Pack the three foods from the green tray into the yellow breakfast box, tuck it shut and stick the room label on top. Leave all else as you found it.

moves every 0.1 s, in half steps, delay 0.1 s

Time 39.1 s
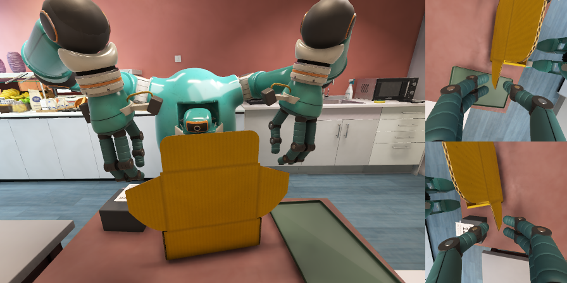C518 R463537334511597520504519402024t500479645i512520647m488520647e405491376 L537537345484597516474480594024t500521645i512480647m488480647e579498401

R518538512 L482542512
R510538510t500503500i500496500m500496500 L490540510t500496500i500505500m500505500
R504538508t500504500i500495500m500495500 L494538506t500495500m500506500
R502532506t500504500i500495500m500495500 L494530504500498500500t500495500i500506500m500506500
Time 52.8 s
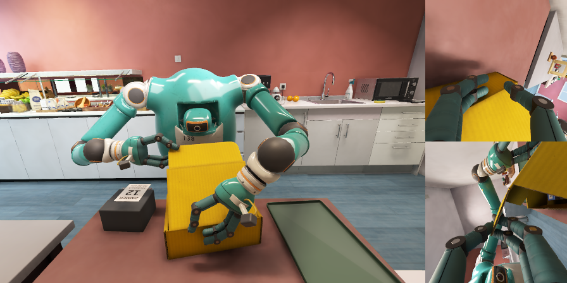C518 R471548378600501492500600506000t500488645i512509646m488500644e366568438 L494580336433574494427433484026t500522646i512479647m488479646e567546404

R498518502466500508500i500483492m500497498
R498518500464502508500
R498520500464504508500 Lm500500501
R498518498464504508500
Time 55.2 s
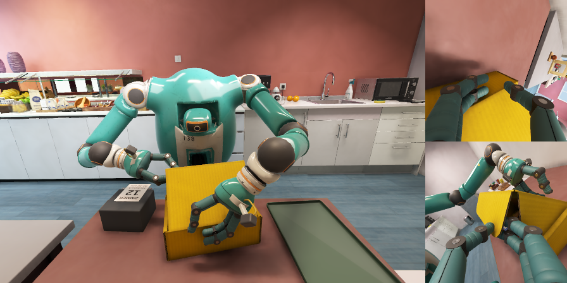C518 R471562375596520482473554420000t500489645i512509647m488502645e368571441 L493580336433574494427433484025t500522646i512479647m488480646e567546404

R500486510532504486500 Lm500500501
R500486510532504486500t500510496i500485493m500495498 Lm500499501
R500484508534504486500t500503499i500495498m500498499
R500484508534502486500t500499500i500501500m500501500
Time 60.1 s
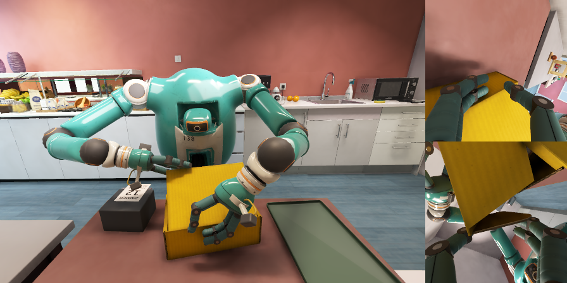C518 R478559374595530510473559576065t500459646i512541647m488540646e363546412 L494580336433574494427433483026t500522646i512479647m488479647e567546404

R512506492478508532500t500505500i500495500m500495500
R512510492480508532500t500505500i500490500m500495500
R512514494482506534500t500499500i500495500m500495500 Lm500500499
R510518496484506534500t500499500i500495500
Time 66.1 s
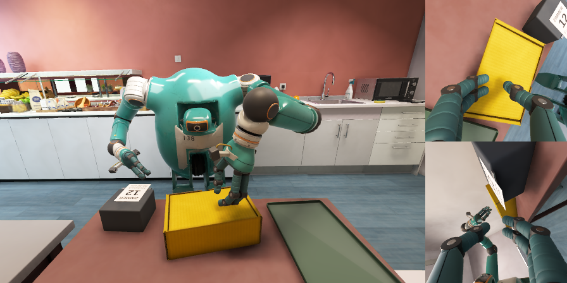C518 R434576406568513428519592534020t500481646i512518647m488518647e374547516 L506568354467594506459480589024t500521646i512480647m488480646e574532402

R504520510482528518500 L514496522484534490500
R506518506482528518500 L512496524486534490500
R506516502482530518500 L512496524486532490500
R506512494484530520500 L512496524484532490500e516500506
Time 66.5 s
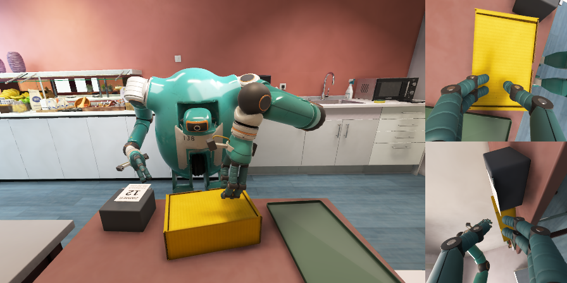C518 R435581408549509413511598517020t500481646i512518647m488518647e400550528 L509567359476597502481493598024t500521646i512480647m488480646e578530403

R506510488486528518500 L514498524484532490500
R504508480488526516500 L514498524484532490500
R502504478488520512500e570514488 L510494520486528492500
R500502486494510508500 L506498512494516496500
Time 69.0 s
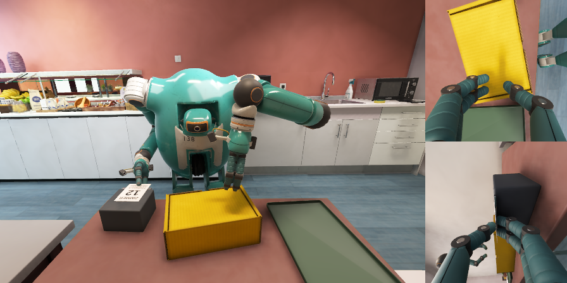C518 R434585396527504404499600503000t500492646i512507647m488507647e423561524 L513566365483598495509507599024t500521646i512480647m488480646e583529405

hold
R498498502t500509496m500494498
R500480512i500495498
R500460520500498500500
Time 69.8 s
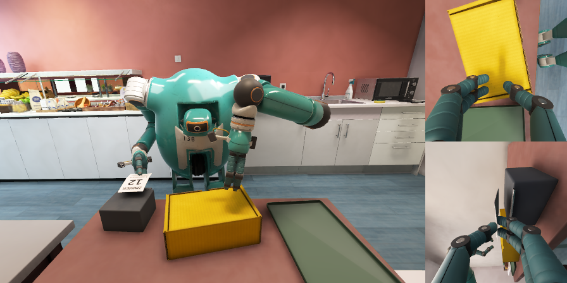C518 R435575400540501408499600500000t500495645i512507647m488508647e412557527 L513566365483598495509507599024t500521646i512480647m488480646e583529405

R506486498492462500500
R508488496494462500500
R512488492496464502500
R516486488498464504500
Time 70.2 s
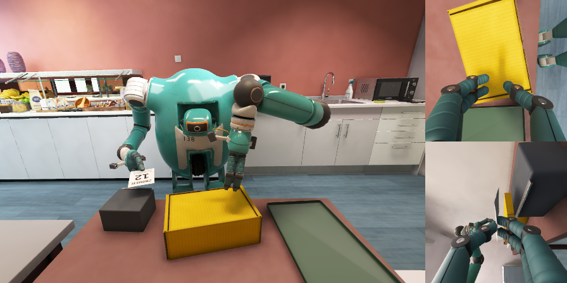C518 R437573400561497421500600496000t500495645i512507647m488508647e398560521 L513566365483598495509507599024t500521646i512480647m488480646e583529405

R520482484500462506500
R524482482502462506500t500507497m500492496
R528484476504464510500
R534486472506466512500
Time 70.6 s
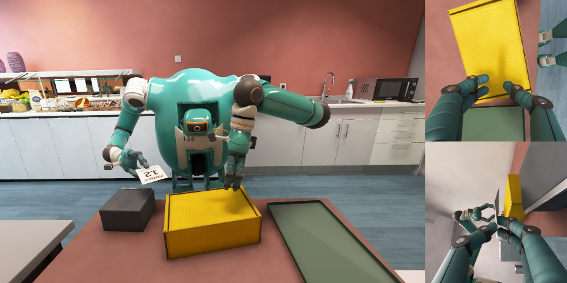C518 R442569396581500441497600496000t500494645i512507647m488507647e377562506 L513566365483598495509507599024t500521646i512480647m488480646e583529405

R538488466508466512500
R540490464508466514500e425480358
R542490462508466516500e441474352
R544492460508466516500e461476350
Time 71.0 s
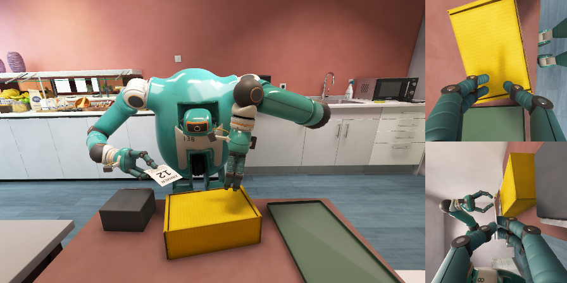C518 R451566389593511464487599499000t500494645i512507647m488507647e358560478 L513566365483598495509507599024t500521646i512480647m488480646e583529405

R546494458508466516500e481480352
R546494458508468516500e499482356
R546490456506468516500e515482362
R546494456508466516500
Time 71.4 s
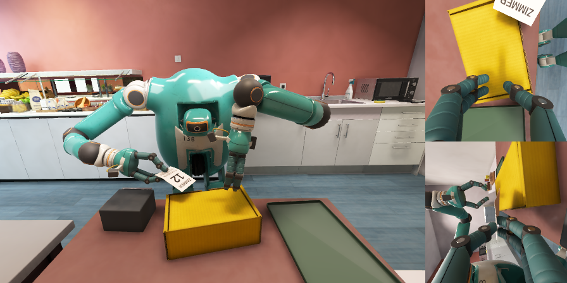C518 R461565381596524489476597500000t500494645i512507647m488507647e354555446 L513566365483598495509507599024t500521646i512480647m488480646e583529405

R548494454508466516500 L500500500
R548496456506468516500
R548496454506468516500t500506498i500492496
R550498454508466516500
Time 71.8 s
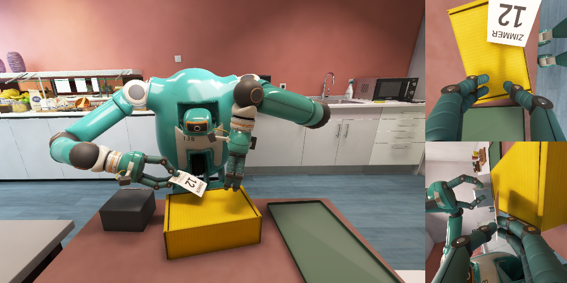C518 R472564372592535515465594498000t500494645i512507647m488507647e363553419 L513566365483598495509507599024t500521646i512480647m488480646e583529405

R552500456508466518500
R550502456506468518500
R546504458504470516500
R542504462504472512500
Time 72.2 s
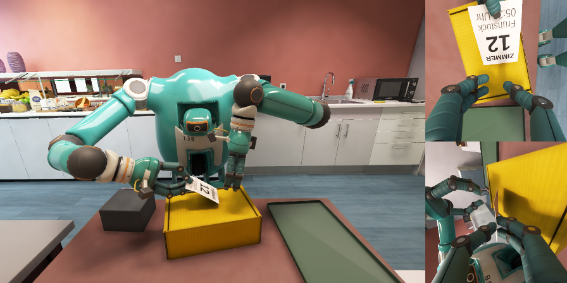C518 R483564363581544539455589493000t500494646i512507646m488507647e381550396 L513566365483598495509507599024t500521646i512480647m488480646e583529405

R526502478504484508500
hold
hold
R500500500498500500500
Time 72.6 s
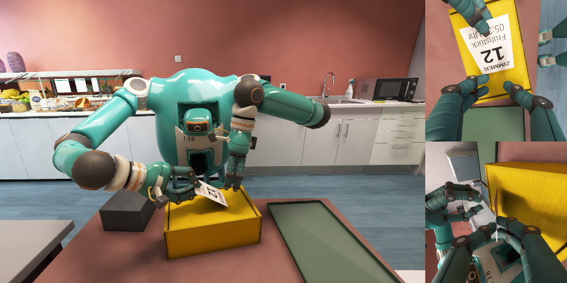C518 R487565360574547549451587490000t500494646i512507646m488507647e394546387 L513566365483598495509507599024t500521646i512480647m488480646e583529405

hold
R502502498 L498504498
R500512498 L478522496
R502524496 L458542494
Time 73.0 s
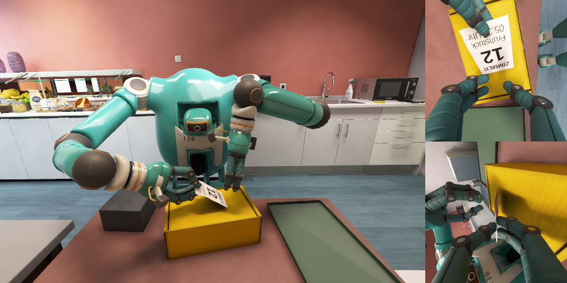C518 R487565359574547548451587489000t500494646i512507646m488507647e394546387 L512567364483598495509507599024t500521646i512480647m488480646e583529405

R504530496 L464548496
R504526496 L480542498
R504518498 L492534500
R504510500 L498524500
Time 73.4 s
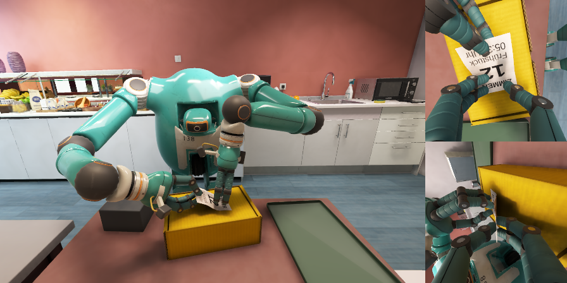C518 R488571358574547548451587490000t500494646i512507646m488507647e396548387 L506576364483598495509507599024t500521646i512480647m488480646e578533404

L500514500
R502504500
Lt500501500i500499500
Rt500508496i500494497m500494497
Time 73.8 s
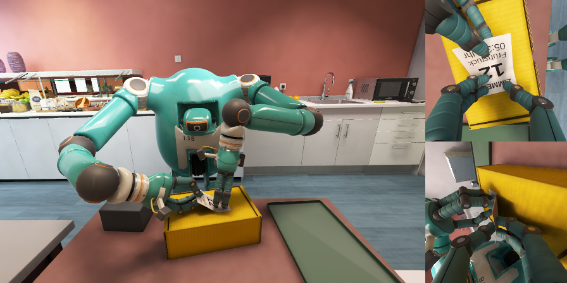C518 R488572359574547548451587490000t500493646i512506646m488506646e396549387 L506578364483598495509507599023t500520645i512480647m488480646e578534404

R504500500t500506497i500496498m500496498 Lm500500501
R504498500t500502499i500499499m500499499 Lt500501501
R502498498t500499500i500501500m500501500 L502512500t500499500i500501500
R500498498t500498500i500502500m500502500 Lt500496499i500504499m500503499
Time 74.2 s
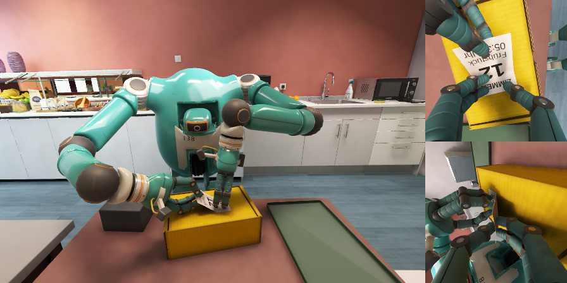C518 R488572359574547548451587490000t500493646i512507646m488506645e396549387 L506578363483598494509507599023t500521645i512481646m488480646e578535404

R500496498t500497500i500503500m500504500 Lt500492498i500506499m500505499
R498496496t500496500i500504500m500505500 Lt500493498
R498496496t500492500i500507501m500509501
R498496498t500494500i500507501m500509501 Lt500500501i500499500
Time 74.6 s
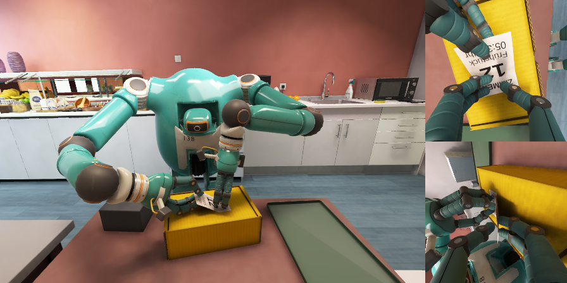C518 R488572358574547548451587490006t500489646i512511646m488511646e396549387 L506578363483598494509508599013t500514643i512486645m488482645e578535404

Rt500496499i500506500m500508500 Lt500503501i500497500m500501500
Ri500505500m500505500 Lm500500501
Lt500504501i500497500
Ri500501500 Lt500505502i500498501m500499502
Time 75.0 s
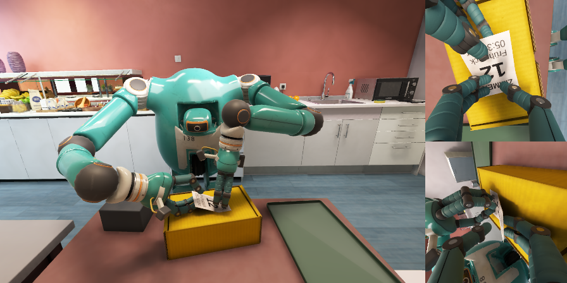C518 R488571358574547548451587490019t500483645i512519647m488520647e396549387 L506578363483598493510508599015t500515643i512484645m488482645e578535404

R498498498i500498500m500499500 Li500498501
Ri500495500m500498500
R498498498m500497500 L502510502
Li500499500
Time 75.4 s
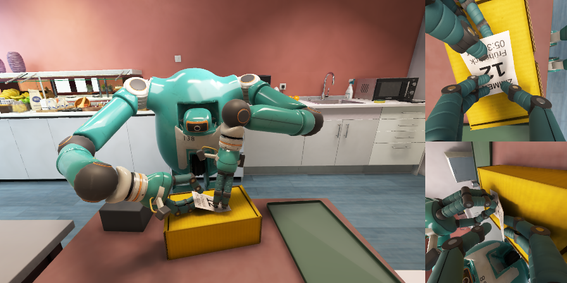C518 R488571358574547548451587490018t500483645i512518647m488520647e396548387 L506578363483598494509508599017t500516644i512482646m488482645e578535404

R498498498t500501500i500497499m500497499 Lt500504501
Rm500497500
R496498498i500497499 Lm500498501
hold
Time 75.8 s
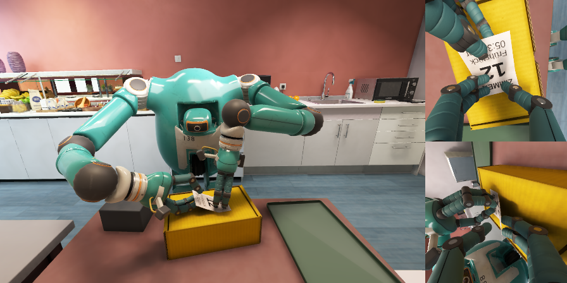C518 R487571358574547548451587490015t500484645i512516647m488517647e396548387 L506578363483598494509508599018t500517644i512481646m488482645e578535404

Ri500499500
R500500498i500501500
hold
R498498498
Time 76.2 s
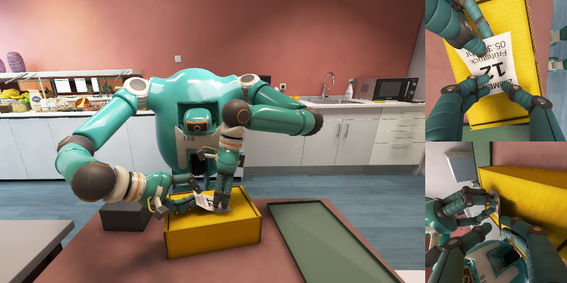C518 R487570358574547548451587490014t500484645i512514646m488515647e396548387 L506578363483598494509508599019t500517644i512481646m488482645e578535404

R498496498
R496496496
R496496496
hold
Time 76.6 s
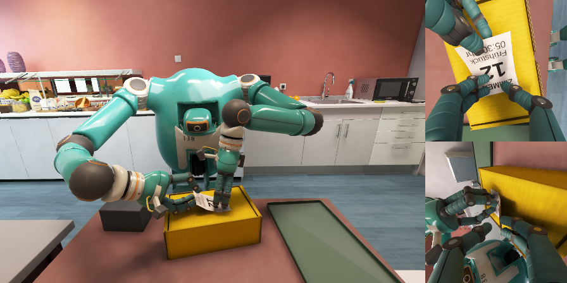C518 R486570357574547548451587490014t500484645i512515646m488515647e395548387 L506578363483598494509508599019t500517644i512481646m488482645e578535404

R498498498
R498498498
R496496496
hold
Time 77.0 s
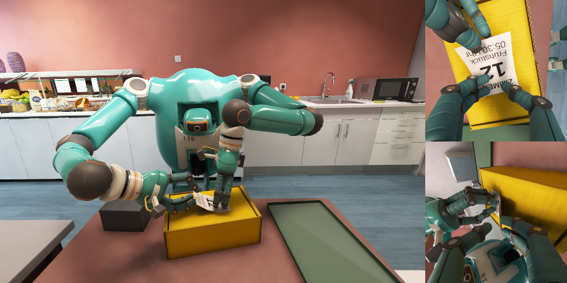C518 R486569357574547548451587490014t500484645i512515646m488515647e395547387 L506578363483598494509508599019t500517644i512481646m488482645e578535404

R498498498
hold
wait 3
R498498498
hold
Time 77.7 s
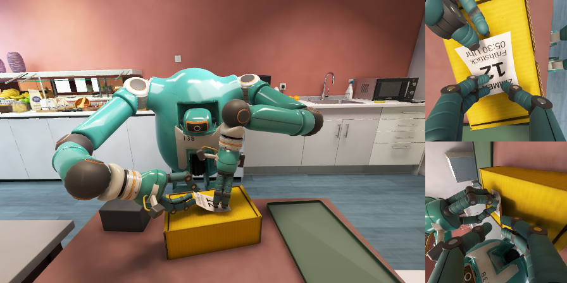C518 R485569357574547548451587489014t500484645i512515646m488515647e395547387 L506578363483598494509508599019t500517644i512481646m488482645e578535404

R498496496
R496496496
hold
R498498498
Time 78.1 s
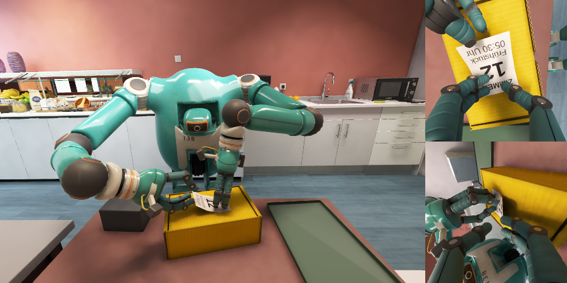C518 R484568356574547548451587489014t500484645i512515646m488515647e395546386 L506578363483598494509508599019t500517644i512481646m488482645e578535404

R498496498
R496496496
R496496496
R496496496
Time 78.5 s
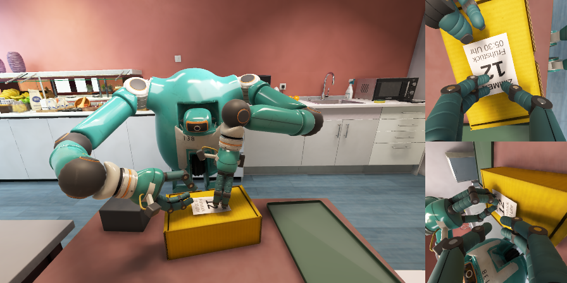C518 R484567356574547548451587489014t500484645i512515646m488515647e394546386 L506578363483598494509508599019t500517644i512481646m488482645e578535404

hold
R498498498
hold
hold
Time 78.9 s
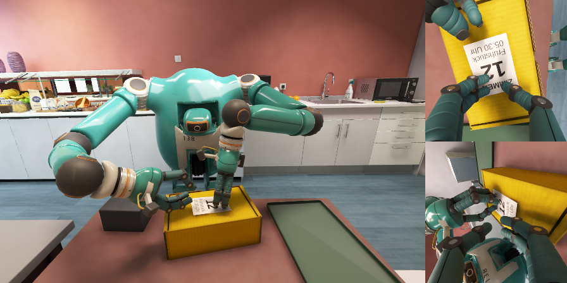C518 R483566355574547548451587489014t500484645i512515646m488515647e394546386 L506578363483598494509508599019t500517644i512481646m488482645e578535404

hold
R470496492502502492500t500496500i500504500m500504500 L490512500
R438488484502504484500t500495500 L476512498
R430484486502510482500t500488500i500512500m500512500 L462512496
R438480492502516484500t500487500i500514500m500513500 L458512496t500502501m500498501
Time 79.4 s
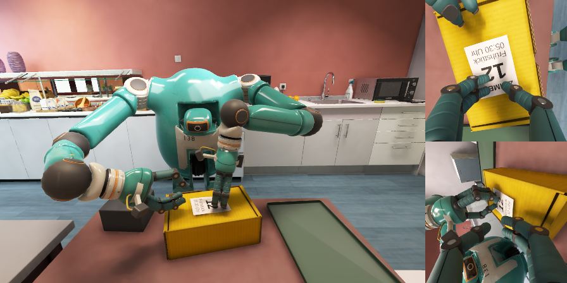C518 R477565354577543547456589491019t500481645i512517646m488518647e390546388 L504578363484598494509508599019t500518644i512481646m488483645e576534403

R446478498502522484500i500511500 L458512494t500501501i500501500m500498501
R450476500502524484500 L458512494m500499501
R452478500502522486500t500498500 L456512494t500500501i500501500
R456480500500520486500 L456514492
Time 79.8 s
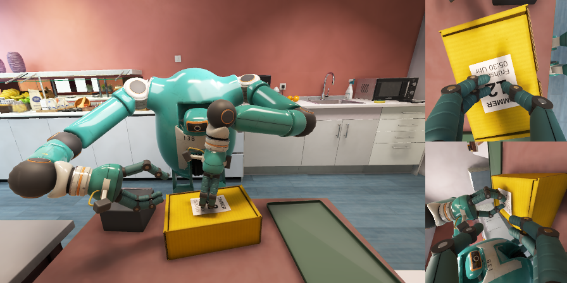C518 R465560353588532535466594498044t500469645i512530647m488530647e378548398 L496578361484599495509507599017t500517644i512481646m488484645e569534400

R472488500500512492500 L458512492t500502501m500497502
L466510494i500499500e468510494
L492510498t500503501
L522510504t500503502m500496502
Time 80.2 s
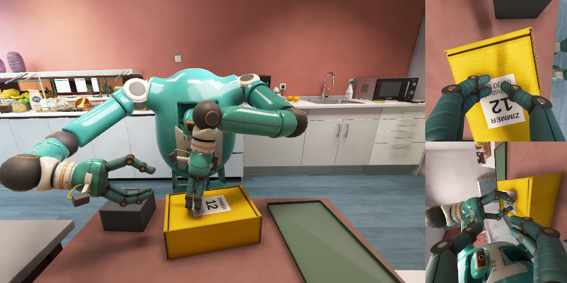C518 R458557353593527527472596501045t500468645i512531647m488531647e371549404 L488578360484599495509507599016t500516644i512482646m488485645e561534397

L538510506
L546512506
L546512508t500503501m500497501
L546512508
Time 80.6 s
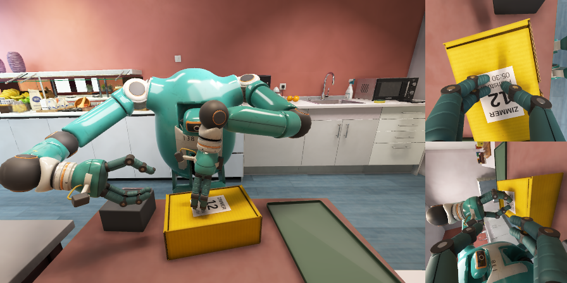C518 R458557352592527527472596501045t500468645i512531647m488531647e372549404 L493578361483598494509508599017t500517644i512481646m488483645e567535399

R500502498 L546512506t500504501
L546512506
L544512508
L540512508
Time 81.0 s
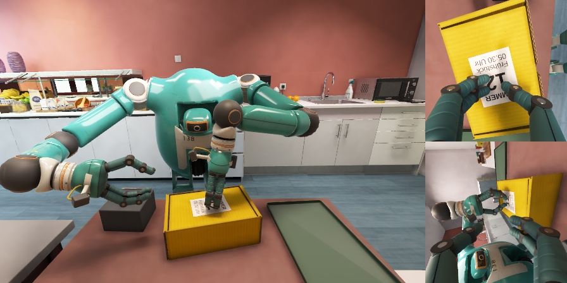C518 R458557352592527527472596501045t500468645i512531647m488531647e372549404 L501578362483598494509508599019t500517644i512481646m488482645e574535402

L528512506
hold
hold
L508512500
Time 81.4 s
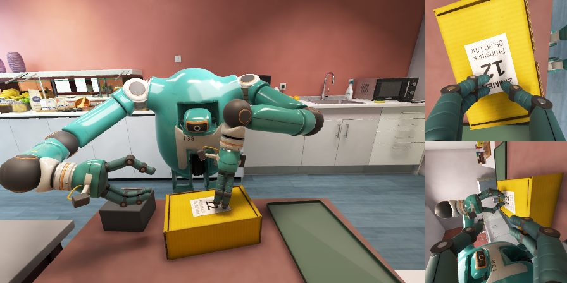C518 R458557352592527527472596501045t500468645i512531647m488531647e372549404 L506578363483598494510508599019t500517644i512481646m488482645e578535404

hold
hold
R502500498
R502502498500500498500 Lt500502501
R502502498
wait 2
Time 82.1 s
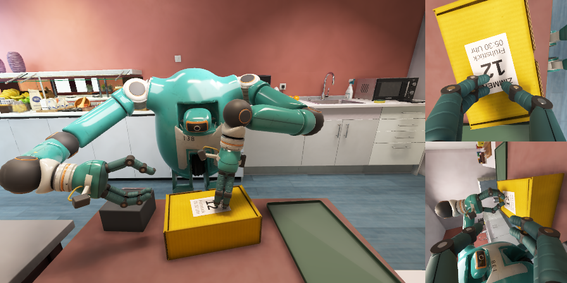C518 R459557352593526527473596501045t500468645i512531647m488531647e372549404 L506578363483598494510508599019t500518644i512481646m488482645e578534404

L510480502t500503501i500499500
L516448504t500507501i500495500m500495501
L528424510t500510501i500492501m500491501
L544422518t500509501i500491501m500491501e534466512
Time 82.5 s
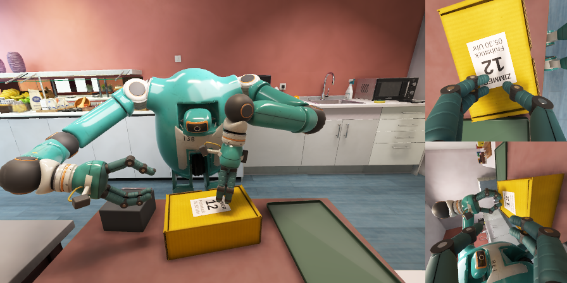C518 R459557352593526527473596501045t500468645i512531647m488531647e372549403 L508573363483598495509507599024t500521645i512480646m488480646e579532404

L546434520t500506500i500494500m500494500
L538448516m500497500
L522472508
hold
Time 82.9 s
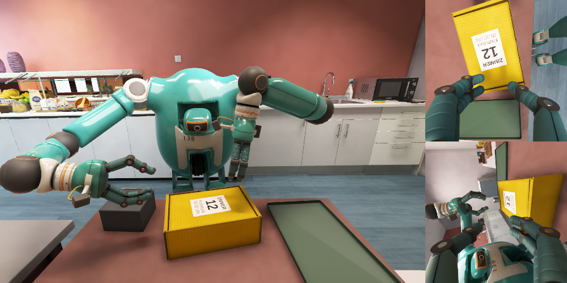C518 R459557352593526527473596500045t500468645i512531647m488531647e372549404 L517558367483598494509507599041t500530645i512472647m488472647e586525407

L500500500
hold
hold
hold
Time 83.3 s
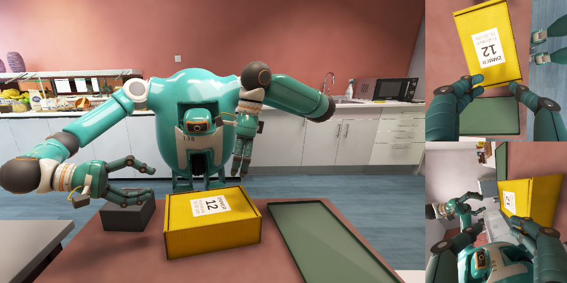C518 R459557352593526527473596501045t500468645i512531647m488531647e372549404 L518557368483598495509507599042t500530645i512471646m488471647e587524407

hold
hold
hold
hold
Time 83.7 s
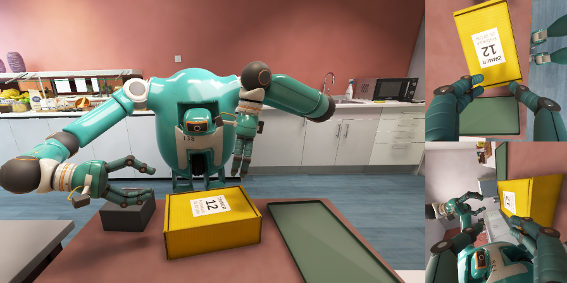C518 R459557352593526527473596501045t500468645i512531647m488531647e372549404 L518557368483598495509507599042t500530645i512471646m488471647e587524407

hold
hold
hold
hold
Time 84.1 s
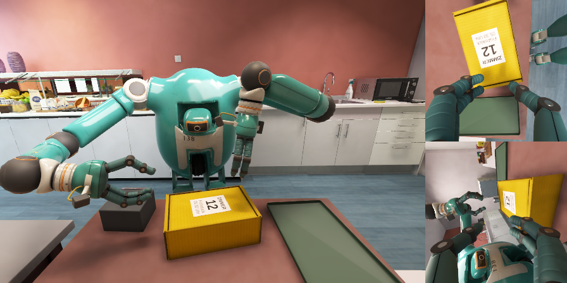C518 R459557352593526527473596501045t500468645i512531647m488531647e372549404 L518557368483598495509507599042t500530645i512471646m488471647e587524407

done
